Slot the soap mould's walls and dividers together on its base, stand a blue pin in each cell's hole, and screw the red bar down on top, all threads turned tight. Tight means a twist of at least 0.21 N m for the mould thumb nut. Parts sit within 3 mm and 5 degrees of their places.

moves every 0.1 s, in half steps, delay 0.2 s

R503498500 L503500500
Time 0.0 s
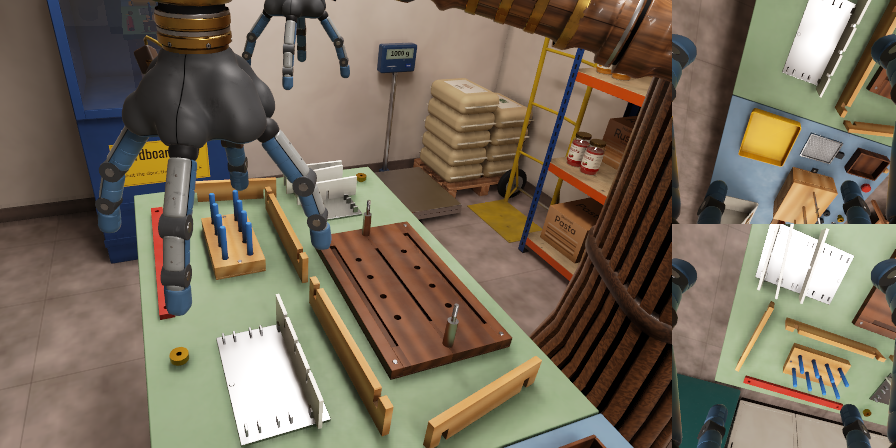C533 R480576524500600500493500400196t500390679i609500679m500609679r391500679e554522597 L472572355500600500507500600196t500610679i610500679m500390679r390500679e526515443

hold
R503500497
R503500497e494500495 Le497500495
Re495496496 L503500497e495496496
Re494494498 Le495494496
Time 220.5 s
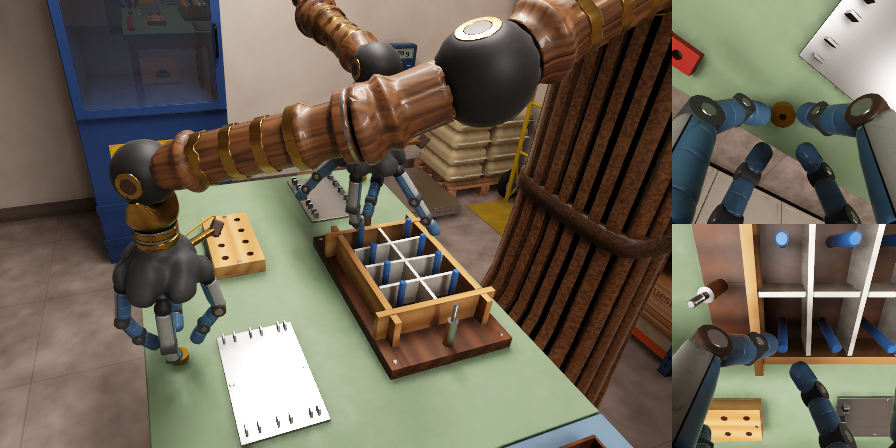C533 R519625452500600500459500409024t500478679i640500663m500522679r362500665e489538550 L444644386501600500597499523042t500530679i531500679m500469679r469500679e542536378

R418508502500514500500i503500497e495486512
R404514503500516500500i504500496e498492512
R400516505500514500500i502500498e501496508
R401516506500514500500e500498503
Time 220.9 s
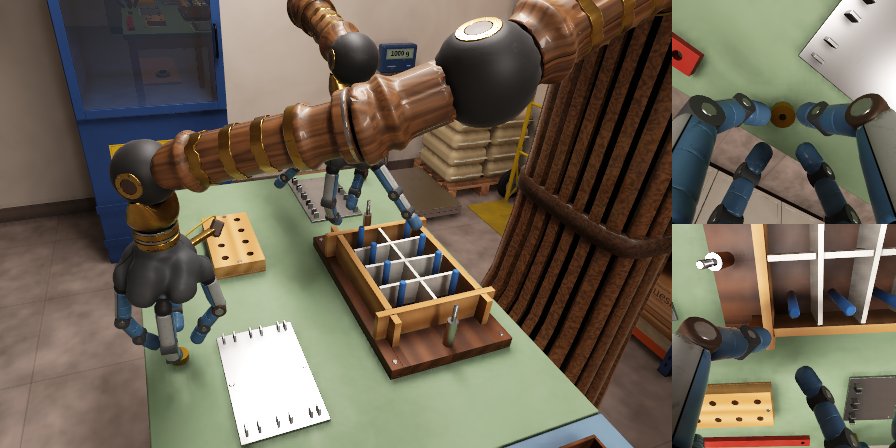C533 R506623452500600500453500412041t500469679i644500659m500530679r355500658e488535553 L444644386501600500597499523042t500530679i531500679m500469679r469500679e542536378

R402514504499516502500e500500497
R402514504500516503500e498498490
R401514503500516503500e497498485
R401516503499516502500e497500479
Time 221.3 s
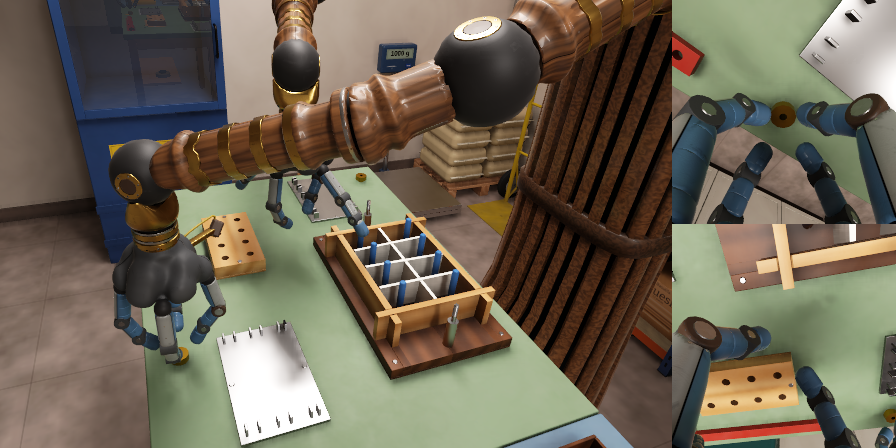C533 R484627453501600500443501418042t500469679i646500657m500531679r355500658e488534555 L444644386501600500597499523042t500530679i531500679m500469679r469500679e542536378

R402516502499514502500e496500473
R401514503499514504500e496500468
R401514503499516504500e497502461
R401514503500516503500e499504452
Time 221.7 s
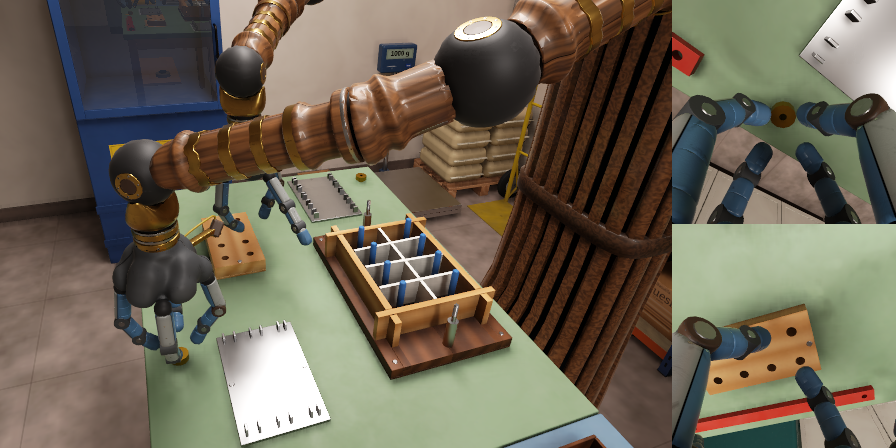C533 R461631454502600500434501425042t500469679i646500657m500531679r355500658e487534551 L444644386501600500597499523042t500530679i531500679m500469679r469500679e542536378

R402514504500516503500e498502443
R404516503500516503500e500500435
R405516501499514504500e500500425
R415524502499514504500e505506416
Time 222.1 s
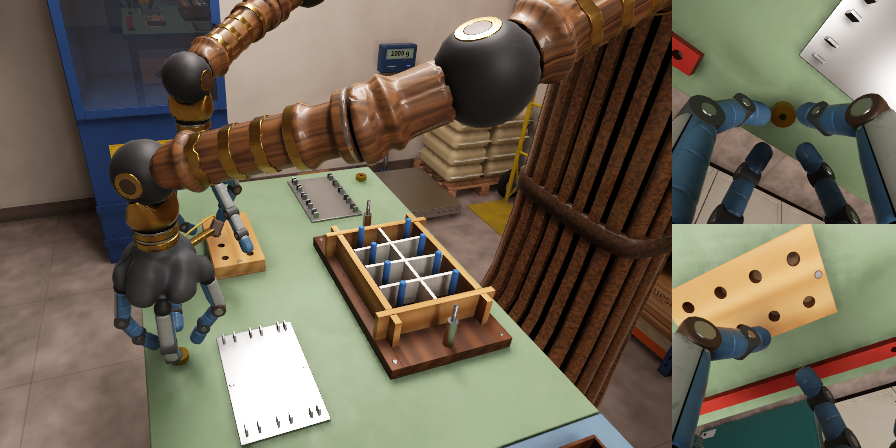C533 R439635454501600500425501434042t500469679i646500657m500531679r355500658e487534542 L444644386501600500597499523042t500530679i531500679m500469679r469500679e542536378

R431532502500512503500e513510407
R457538501500510503500e518514416
R482534500499508504500
R496520502
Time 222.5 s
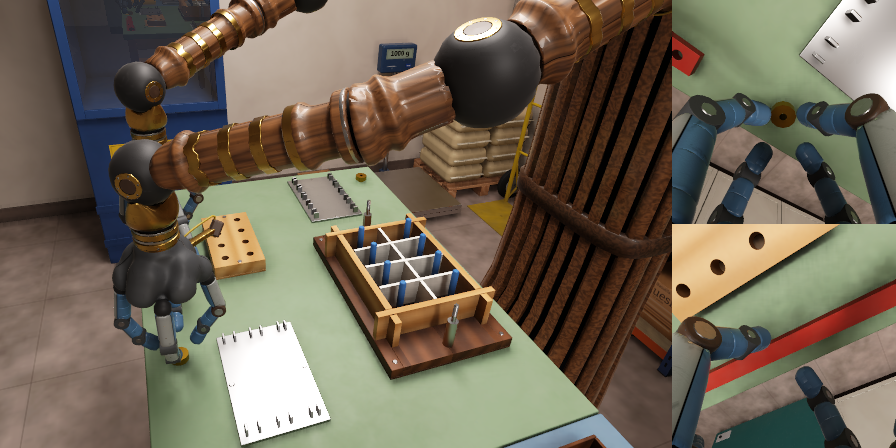C533 R419641455502600500419502442042t500469679i646500657m500531679r355500658e488535526 L444644386501600500597499523042t500530679i531500679m500469679r469500679e542536378

R503506500
hold
hold
hold
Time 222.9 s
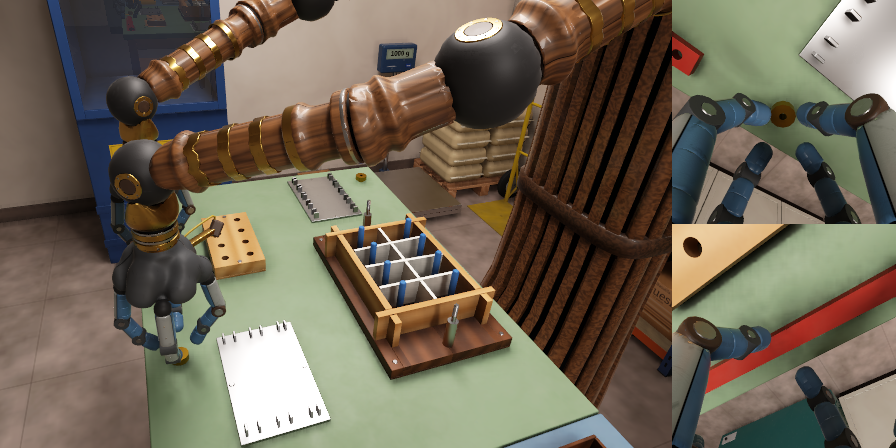C533 R416646455501600500417500445042t500469679i646500657m500531679r355500658e490537520 L444644386501600500597499523042t500530679i531500679m500469679r469500679e542536378

hold
hold
R506496502
hold
hold
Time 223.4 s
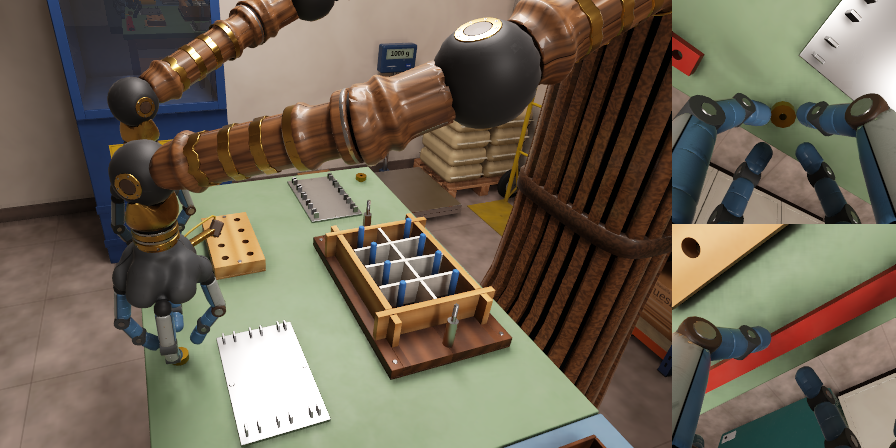C533 R416646455500600500417500445042t500469679i646500657m500531679r355500658e490537520 L444644386501600500597499523042t500530679i531500679m500469679r469500679e542536378

R504496501
hold
R504502501
R506514502
R506522502
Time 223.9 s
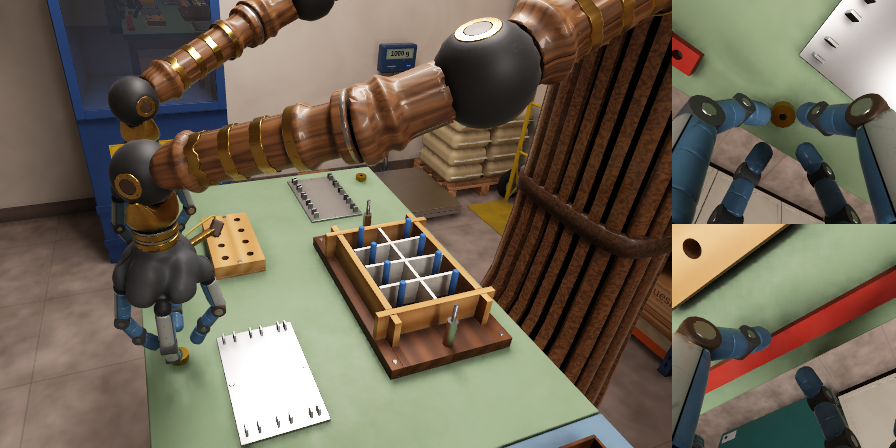C533 R416646455500600500417500445042t500469679i646500657m500531679r355500658e489537521 L444644386501600500597499523042t500530679i531500679m500469679r469500679e542536378

R504524501
R504524501502500501500
R507520501
R506512502
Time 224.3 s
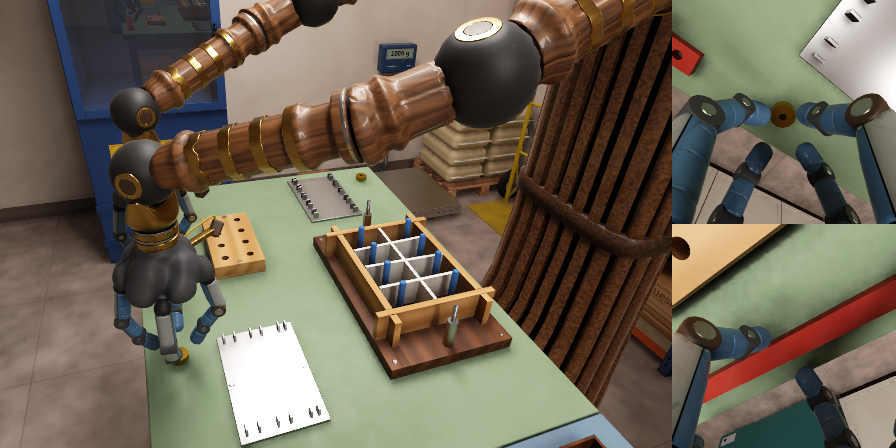C533 R416652455501600500417500445042t500469679i646500657m500531679r355500658e491539517 L444644386501600500597499523042t500530679i531500679m500469679r469500679e542536378

R506504502
R505504504
Rt500504501m500496501
R506504502t500509501m500491501
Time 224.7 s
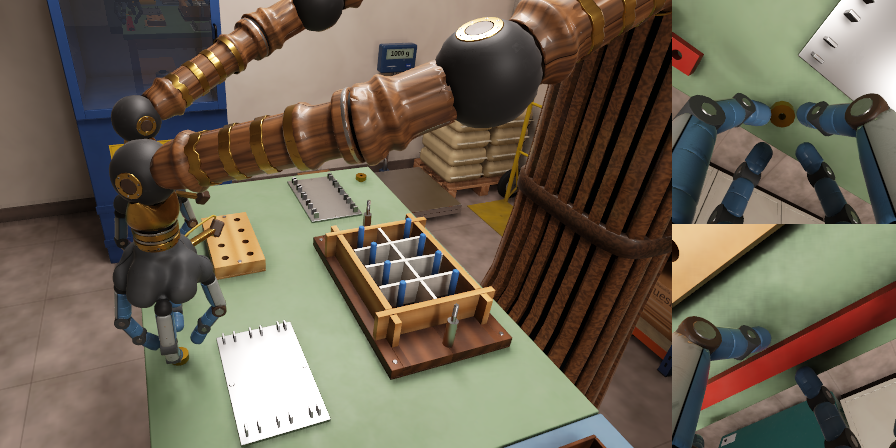C533 R416654455500600500417500445041t500469678i646500657m500530678r355500658e493540513 L444644386501600500597499523042t500530679i531500679m500469679r469500679e542536378

Rt500511500m500489500
R507506504t500505498i499500501m500493497
Rt500516491i494500505m500478487r504500504
Rt500525483i493500506m500465474r507500506
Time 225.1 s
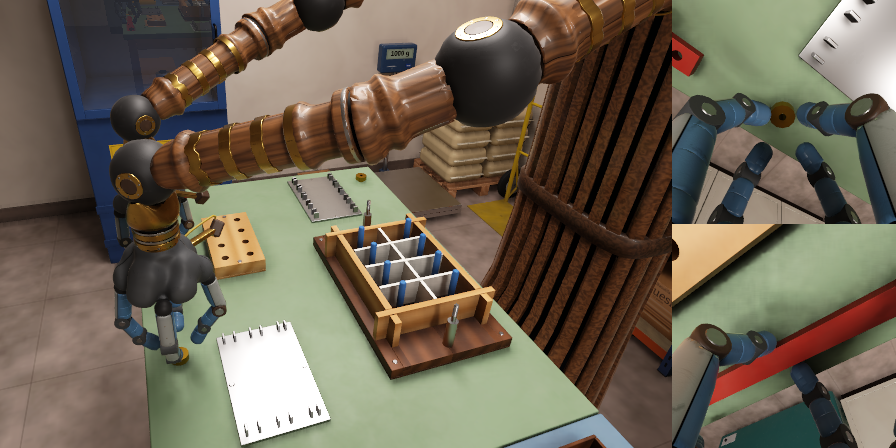C533 R416654455501600501417501445025t500477679i646500657m500522679r355500658e493540511 L444644386501600500597499523042t500530679i531500679m500469679r469500679e542536379

Rt500528481i492500506m500461470r508500506
Rt500527482i492500506r508500506
Ri492500506m501462472r508500506
Ri492500505r508500505
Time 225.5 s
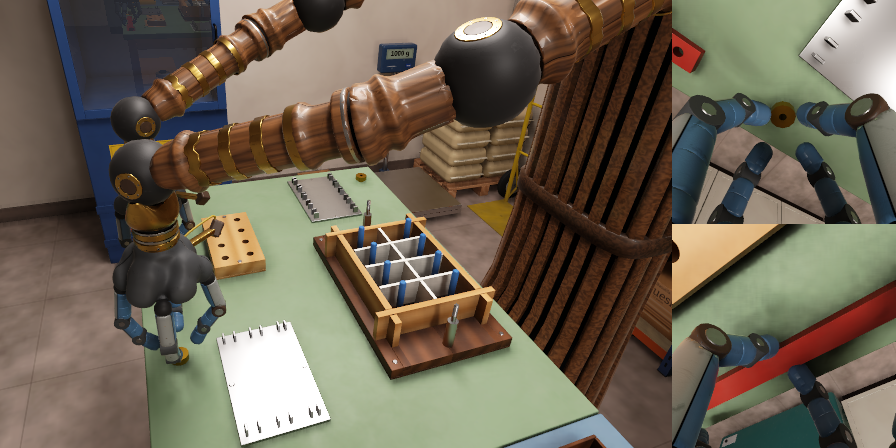C533 R417654455501600501417501445020t500480676i638500664m500519676r362500664e493540511 L444644386501600500597499523042t500530679i531500679m500469679r469500679e542536378

Ri492500505r508500505
R504498501i492500505m500463472r508500505
R504494501i492500505m499463472r508500505
R504486501i492500505r509500505
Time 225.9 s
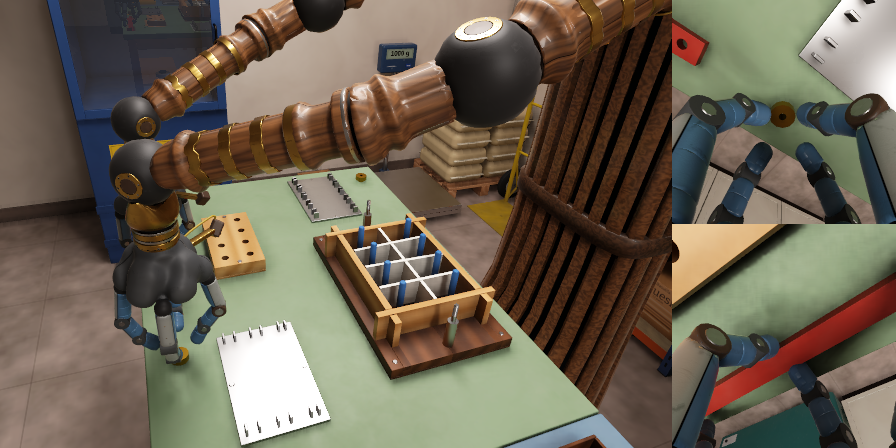C533 R417654455501600501417501445020t500480676i629500670m501519676r371500670e493540511 L444644386501600500597499523042t500530679i531500679m500469679r469500679e542536378

R504474501i491500504r509500504
R510462501
R522448502i495500502r505500502
R541448498e482480553
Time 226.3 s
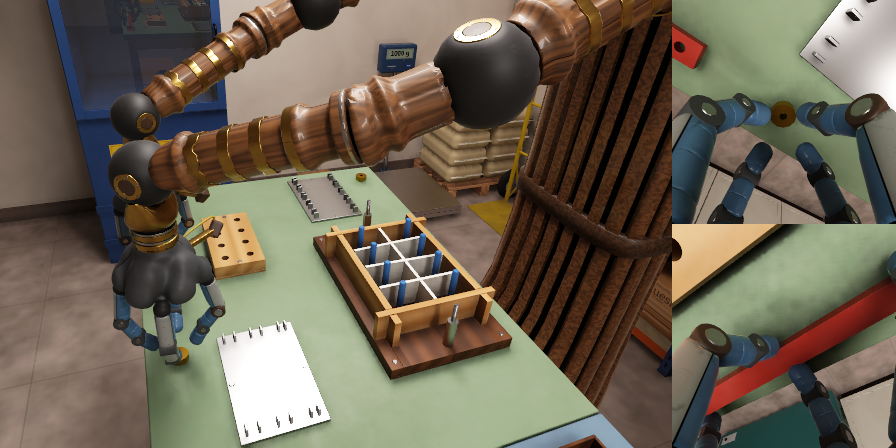C533 R416652454500600501417500445020t500480676i620500675m501519676r381500675e492540515 L444644386501600500597499523042t500530679i531500679m500469679r469500679e542536378

R565456494e483478554
R583466488e490486549
R597472484e495496543
R602476484500502497500e499500536
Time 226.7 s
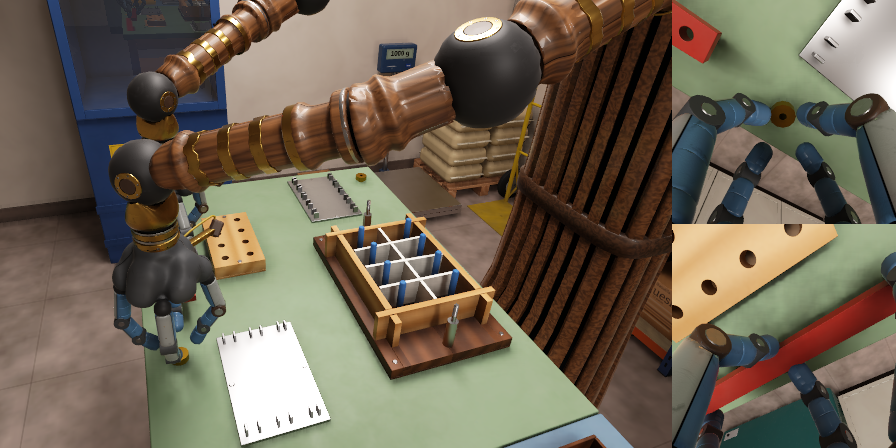C533 R427642454499600500417499445020t500480676i617499676m500519676r384500677e488535530 L444644386501600500597499523042t500530679i531500679m500469679r469500679e542536378

R602476484e501502527
R602476484e502502520
R605478484e501504514
R603478482e504506508
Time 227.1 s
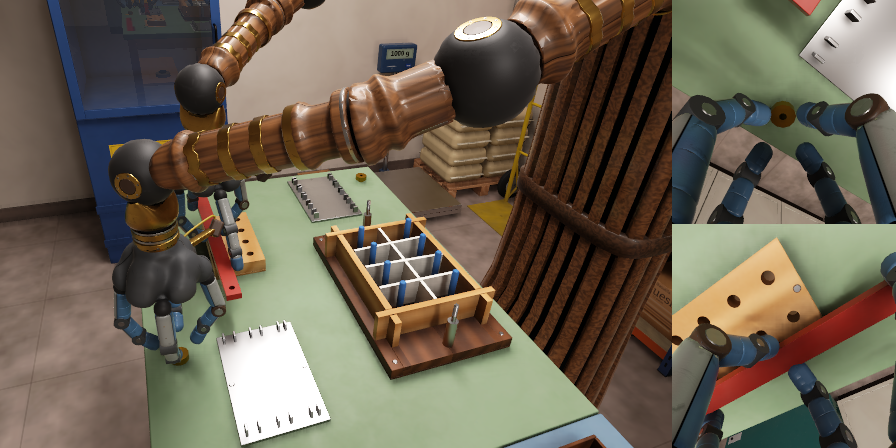C533 R448637450499600500416499446020t500480676i617499676m500519676r384500677e487534542 L444644386501600500597499523042t500530679i531500679m500469679r469500679e542536378

R605478484e503506503
R605476484e503506497
R605476484500502497500e502508494
R603478482e503510487
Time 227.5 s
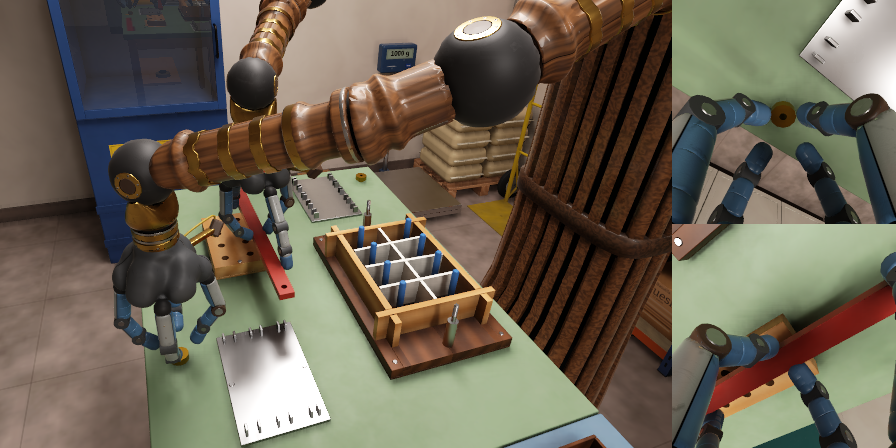C533 R471633447499600500416499446020t500480676i617499676m500519676r384500677e488535546 L444644386501600500597499523042t500530679i531500679m500469679r469500679e542536378

R602478484501500498500e504510483
R602478484e502508478
R602478484e503512474
R605476484e506516471
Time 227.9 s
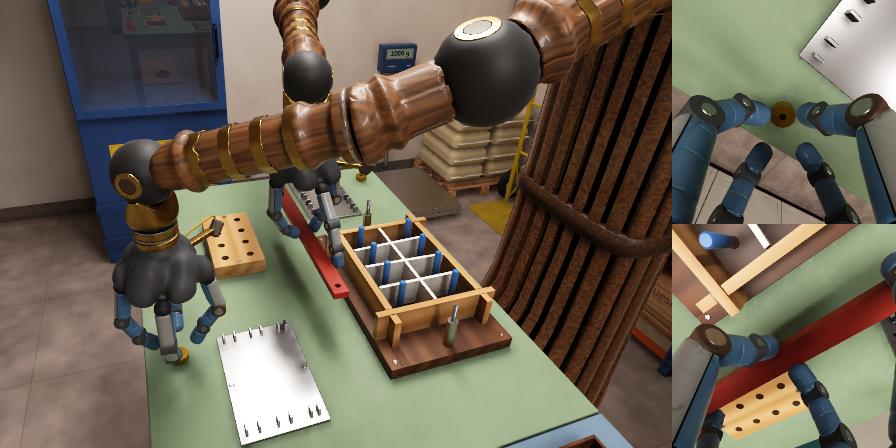C533 R493628443499600500416499446020t500480676i617499676m500519676r384500677e488537546 L444644386501600500597499523042t500530679i531500679m500469679r469500679e542536378

R604476485e507514467
R602478484501502498500e507514464
R602478484e508514457
R598482486e509516458
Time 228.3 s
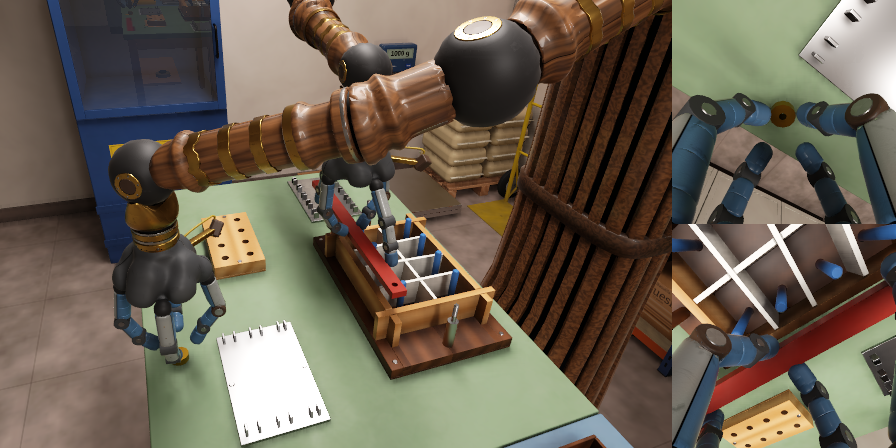C533 R516624440500600500415500447020t500480676i617499676m500519676r384500677e489539540 L444644386501600500597499523042t500530679i531500679m500469679r469500679e542536378

R586494488e512520461
R567506491e513522469
R541518495e511518483
R518520500e507512495
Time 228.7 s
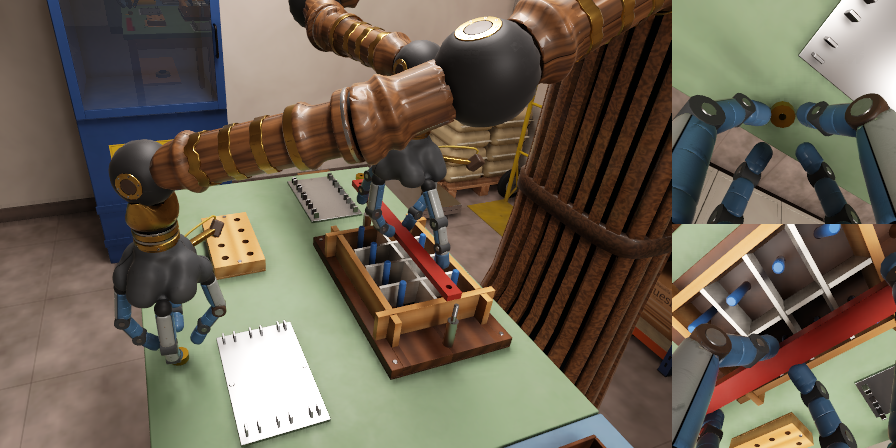C533 R535622436500600500415500447020t500480676i617499676m500519676r384500677e492543531 L444644386501600500597499523042t500530679i531500679m500469679r469500679e542536379

R504510501t500526483i499501501m498462471e502504501
R502500501e500500503
Re499498504
hold
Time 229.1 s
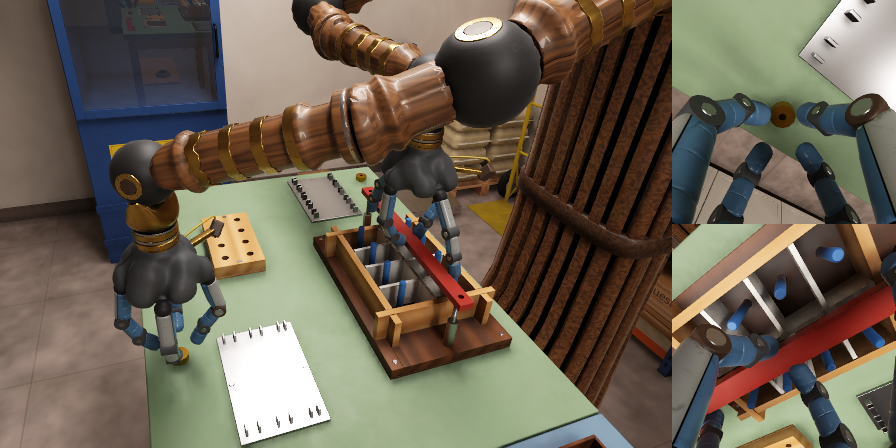C533 R539625436500600501415500447020t500480676i617500677m500519676r384500677e493546528 L444644386501600500597499523042t500530679i531500679m500469679r469500679e542536379

hold
hold
R499498502
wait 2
R502498501498500499500
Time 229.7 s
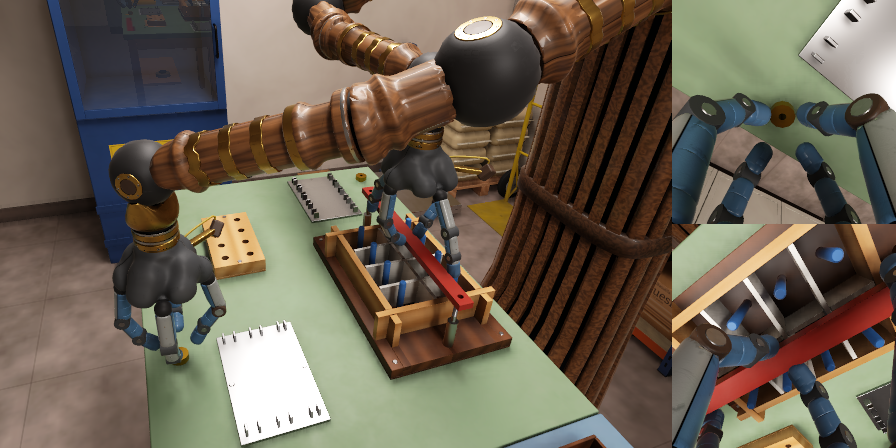C533 R539625436500600500415500447020t500480676i616500677m500519676r385500677e493546529 L444644386501600500597499523042t500530679i531500679m500469679r469500679e542536379

R500500500497500497500
R500502503
R500506503
R502506501
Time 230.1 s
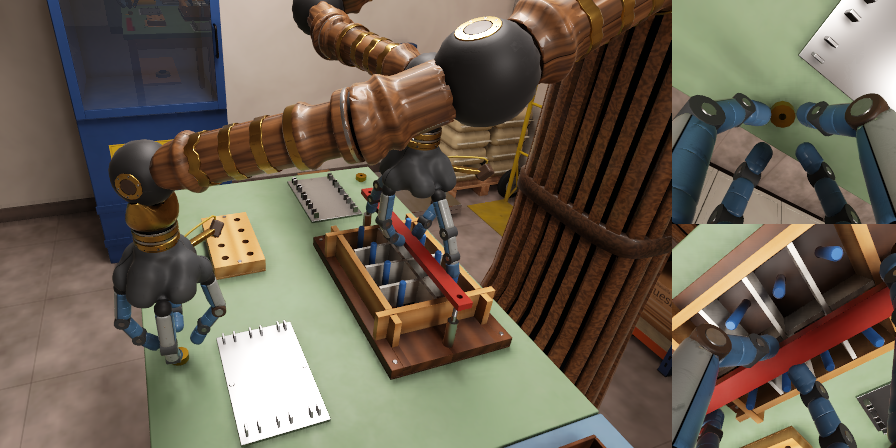C533 R538626436501600499415501447020t500480676i616500677m500519676r385500677e493547530 L444644386501600500597499523042t500530679i531500679m500469679r469500679e542536379

R502506501
R502506501
R503504503
R503502503
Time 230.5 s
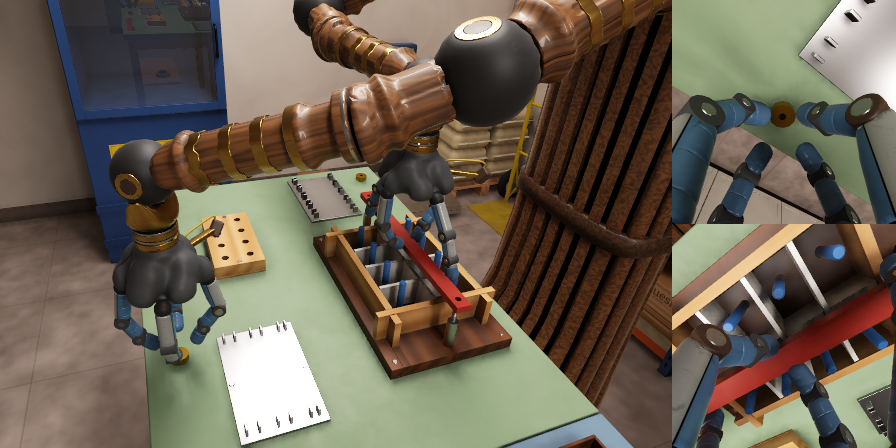C533 R538628436501600499415501447020t500480676i616500677m500519676r385500677e494547530 L444644386501600500597499523042t500530679i531500679m500469679r469500679e542536379

hold
hold
R503496500
R503498500 L504498501
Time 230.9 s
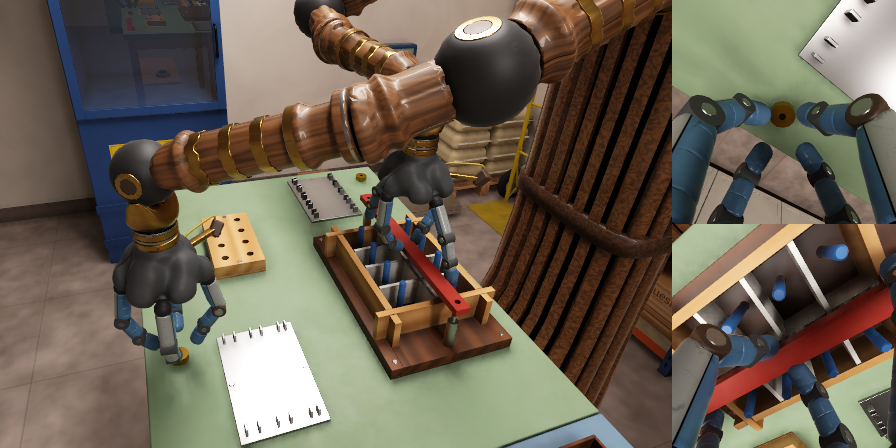C533 R538629436501600499415501447020t500480676i616500677m500519676r385500677e494548530 L444644386501600500597499523042t500530679i531500679m500469679r469500679e542536379

R502506501501500498500 L504510501
R503514503 L503522503
R502520501501502498500 L503526505499502502500
R502520501e503504497 L503524503
